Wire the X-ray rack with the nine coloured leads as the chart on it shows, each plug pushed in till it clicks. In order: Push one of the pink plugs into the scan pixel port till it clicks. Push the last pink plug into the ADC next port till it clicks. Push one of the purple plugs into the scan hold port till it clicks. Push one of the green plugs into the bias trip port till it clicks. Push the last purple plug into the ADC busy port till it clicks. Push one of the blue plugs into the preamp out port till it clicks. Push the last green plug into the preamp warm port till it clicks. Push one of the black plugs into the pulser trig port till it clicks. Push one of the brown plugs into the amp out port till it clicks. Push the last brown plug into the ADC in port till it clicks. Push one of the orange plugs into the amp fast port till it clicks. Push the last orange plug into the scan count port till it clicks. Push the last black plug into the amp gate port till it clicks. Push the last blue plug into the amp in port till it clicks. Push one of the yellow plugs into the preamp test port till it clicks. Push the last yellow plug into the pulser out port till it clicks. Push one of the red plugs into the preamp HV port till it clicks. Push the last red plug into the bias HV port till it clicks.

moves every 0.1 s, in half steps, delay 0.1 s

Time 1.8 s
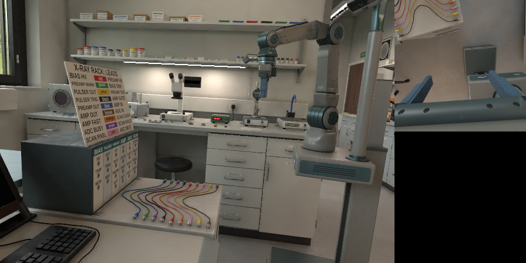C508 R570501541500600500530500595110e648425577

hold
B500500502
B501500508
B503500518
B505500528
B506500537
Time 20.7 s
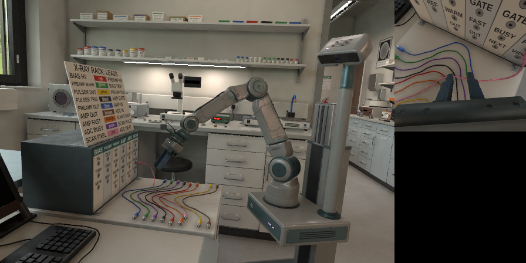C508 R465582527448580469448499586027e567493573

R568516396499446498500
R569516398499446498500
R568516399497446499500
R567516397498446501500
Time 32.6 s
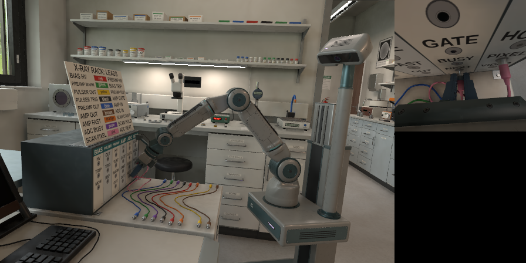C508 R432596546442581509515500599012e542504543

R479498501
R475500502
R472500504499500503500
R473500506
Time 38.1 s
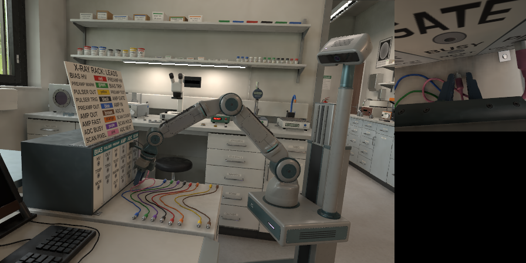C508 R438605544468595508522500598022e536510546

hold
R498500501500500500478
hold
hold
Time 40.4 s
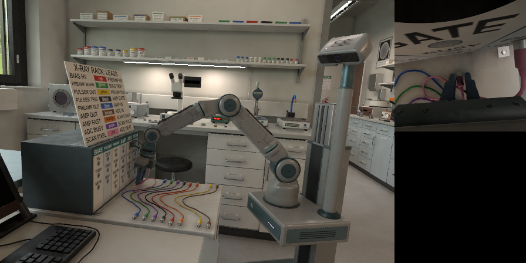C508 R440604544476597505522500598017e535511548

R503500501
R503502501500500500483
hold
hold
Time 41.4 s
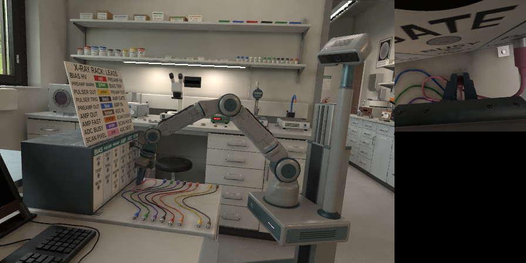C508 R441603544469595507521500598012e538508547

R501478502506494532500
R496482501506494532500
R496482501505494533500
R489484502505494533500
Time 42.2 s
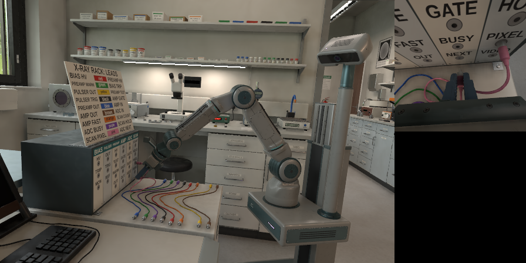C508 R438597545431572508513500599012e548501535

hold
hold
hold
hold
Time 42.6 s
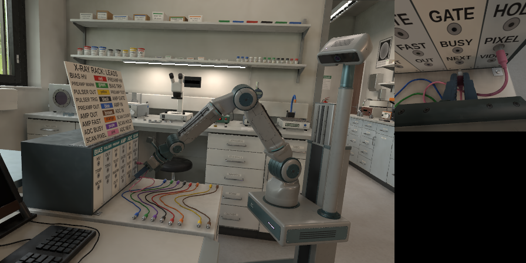C508 R437597545428569509512500599012e548501532

R491500501
R482498502
R478500503
R481498503
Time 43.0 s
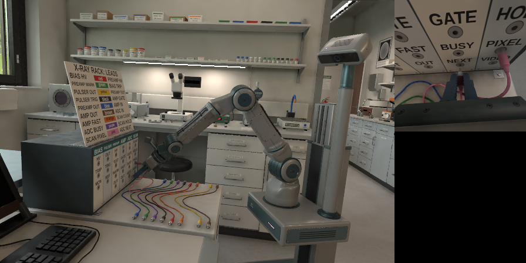C508 R435597545428569509512500599012e547502533

R482500502
R481498503
R476498504
R472498504
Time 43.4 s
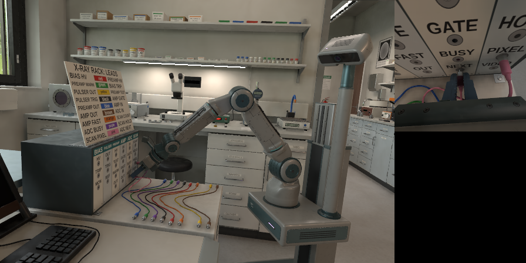C508 R432597546429570509512500599012e545503536

R474498505
hold
hold
R489500502
R497500502499500506511
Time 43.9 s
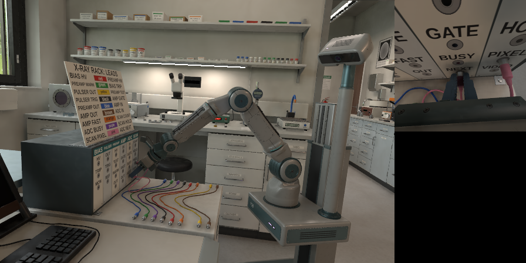C508 R432597546430571509512500599012e544504537

R499500503
hold
R500502500
R502498496
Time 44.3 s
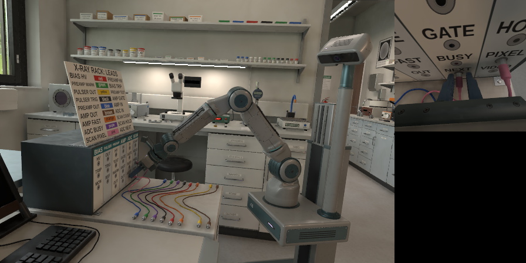C508 R431597546428569509513500599023e544504536

R518482495501500497500
R537462495501506494500
R549450499501526494500e553470461
R551452498499546496500e554482425
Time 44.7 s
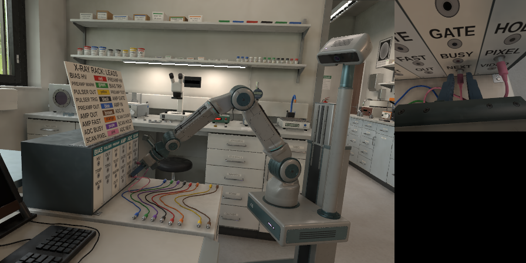C508 R436592546430571511515500599023e551499533

R553452504498558497500e552492414
R561456513498564497500e545496423
R568472520498566497500
R572492523499568496500
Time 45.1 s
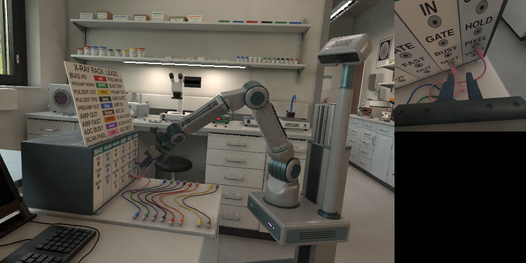C508 R447583547441573535552500585023e560498518

R576510525498568497500
R576516525498568497500
R576520525498566497500
R575522523498566497500
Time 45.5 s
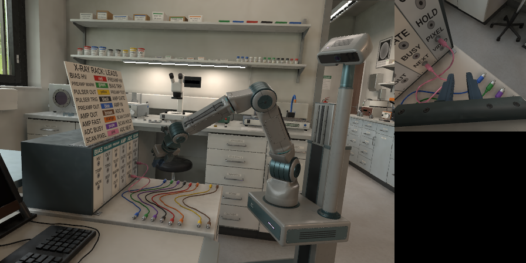C508 R464585552467575558587500549023e562501509

R575524523496566498500
R572526523496566498500
R565538522496566498500
R555548519496564498500
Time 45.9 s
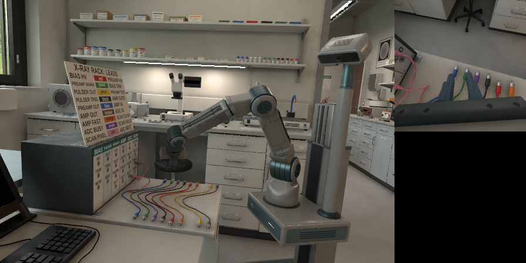C508 R478590556496577564600500506023e558505505

R537552517497544499500
R519550511497520499500
R506534506
hold
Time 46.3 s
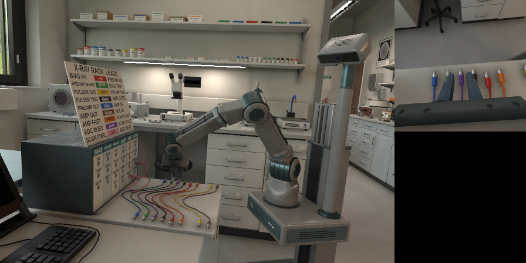C508 R484600558510578562599500485023e553511503

hold
R500500500
hold
R501504502
R500512507498500501500
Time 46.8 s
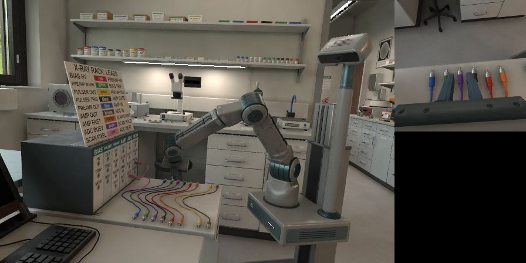C508 R483600558509578562599500485023e553511503

R499520510496500501500
R500524507496500501500
R499522503
R500514500
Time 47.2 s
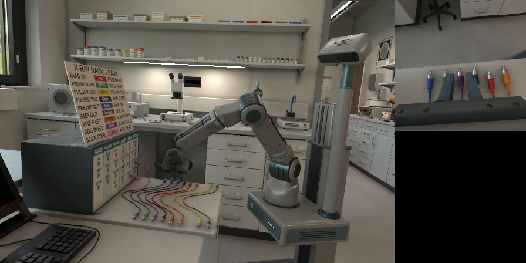C508 R484604560509579560599500486023e551512503

R500506500500500500477
hold
hold
hold
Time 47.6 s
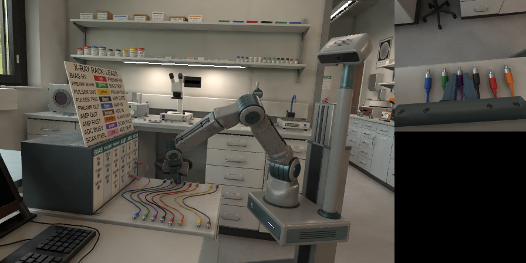C508 R484605560509579560599500486012e550512503

R500492500500498500500
R498472494500492500500
R492452491500478500500
R480440491500458500500
R466438496500442500500
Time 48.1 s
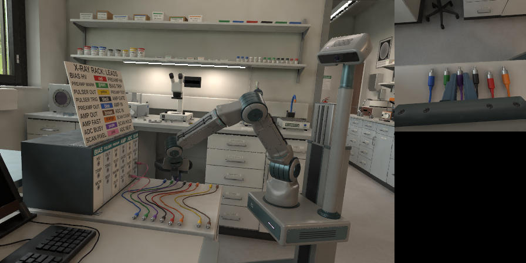C508 R482599559503579561600500496012e556507505

R456440498500436500500
R449448502500436500500
R443452504500436500500
R439456506498436501500
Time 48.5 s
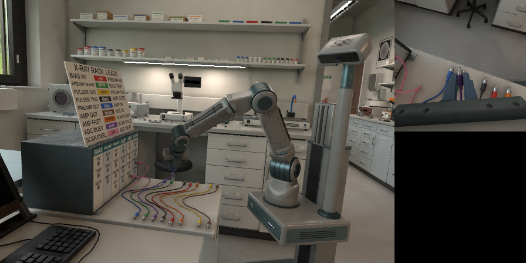C508 R472587558474579555590499544012e564498514

R439456506499434503500
R439456506499434503500
R438456504500434500500
R437458505500436500500
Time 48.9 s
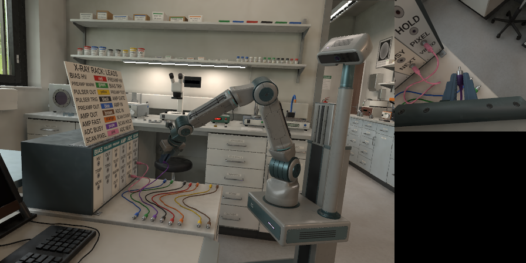C508 R461579559454579540566500575012e566492528

R437460505500436500500
R437464505500438500500
R432474506500444500500
R437494505498456501500
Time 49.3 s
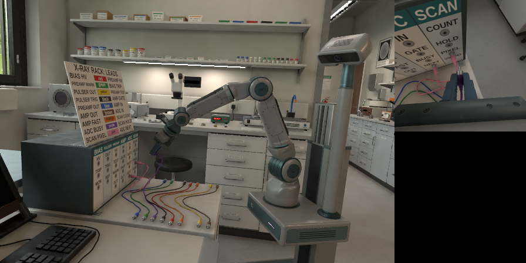C508 R447571561442580515525499597012e562491543

R453520504498476501500
R473532503
R490524499500498500500
hold
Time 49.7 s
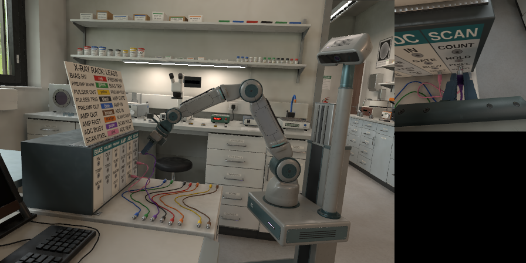C508 R440575562440579508514500599012e556494548

R500500500
hold
hold
hold
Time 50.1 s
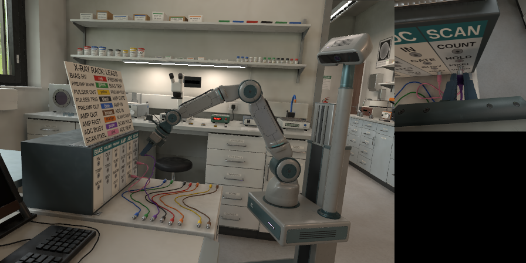C508 R440575562440579508514500599012e556494548

R494500502
R486500504
R482500505
R482500502
R482498502
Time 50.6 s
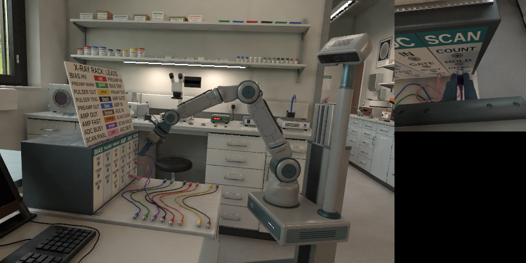C508 R437576562440580508514500599012e554496548

R481500503
R478500503
R474500505
R476500504
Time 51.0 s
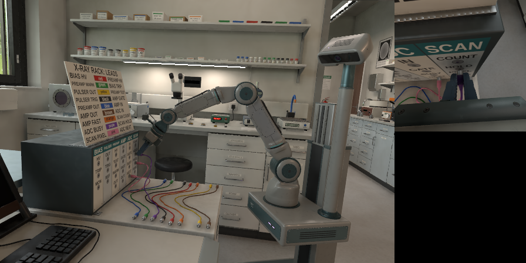C508 R435575563441581508514500599012e551498549

hold
R483500504
hold
hold
R491500504
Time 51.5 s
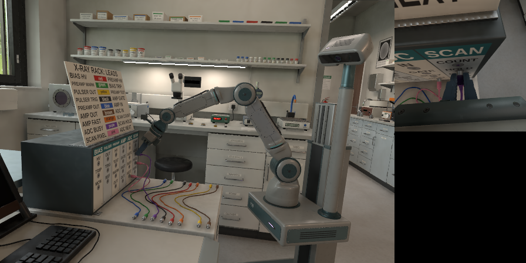C508 R434575563442581508514500599012e551498549

R497500502502500506512
R498500501
hold
hold
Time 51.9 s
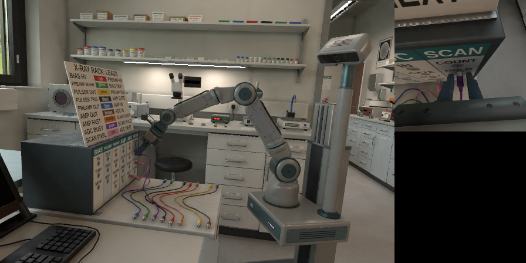C508 R434576563440580509514500599024e551497548

R503496498
R522480493499498498500
R541464483499494496500
R556464454499476496500
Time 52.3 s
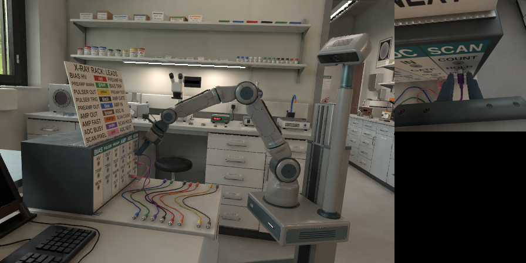C508 R438572561441580507512500599024e556495549

R554482422501460497496
R547506396501448497500
R535520382501444497500
R529530376499442498500
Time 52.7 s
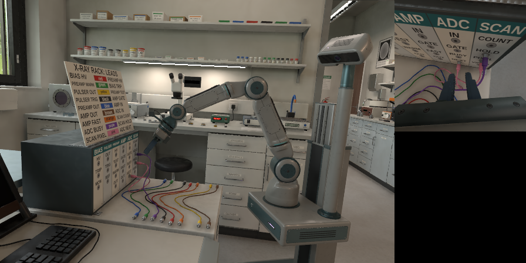C508 R447572542443581489480499598020e563491551

R528532377500442500500
R529532379500442500500
R528532377499442498500
R529530379499442498500
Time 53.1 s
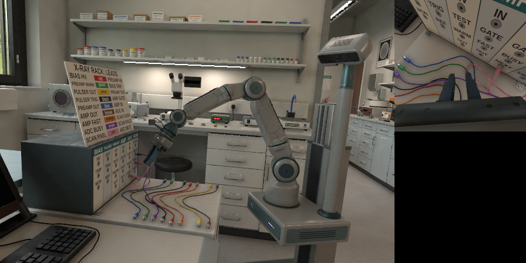C508 R453579515454582465440500580020e559493554

R528530377500444500500
R529532379500444500500
R528530377500442500500
R529532379500442500500
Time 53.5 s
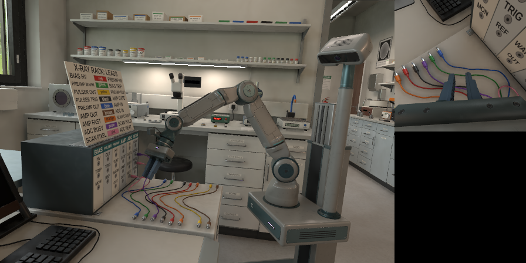C508 R458585490471582450413500550020e549499554

R528536382500444500500
R523546397499450498500
R516554418499456498500
R511556450500472500500
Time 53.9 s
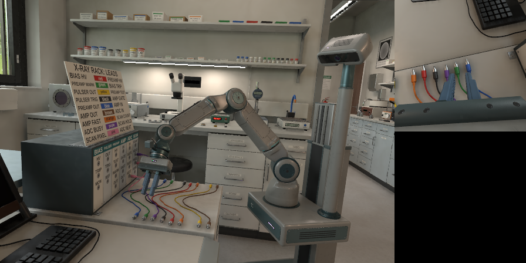C508 R462595470490582444402500518020e536509550

R504550476
R502530492500498500500
hold
hold
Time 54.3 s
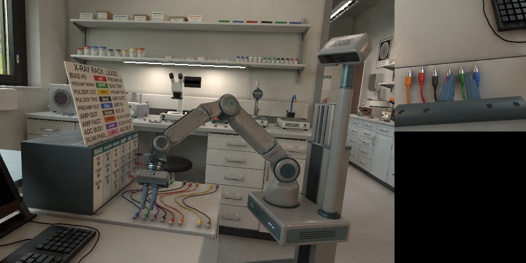C508 R463600469491582444401500516020e532514548

R499500503
hold
hold
R498510497498500501500
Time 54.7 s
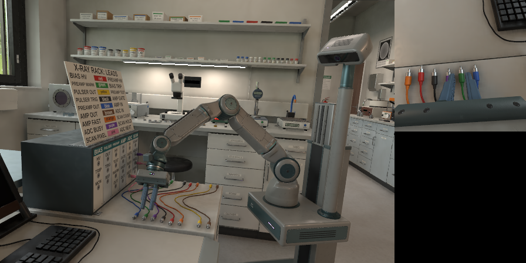C508 R463600469491582444401500516020e532514549

R497522495496500501500
R497530495
R498526497
R501516497
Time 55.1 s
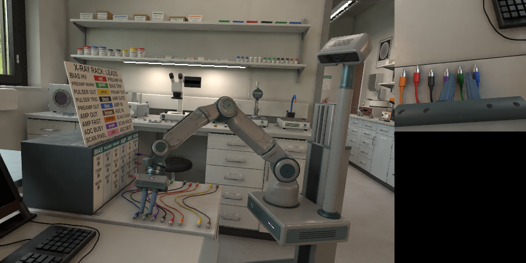C508 R462605468491581442401500516020e530517549

R500510500500500500481
hold
hold
hold
hold
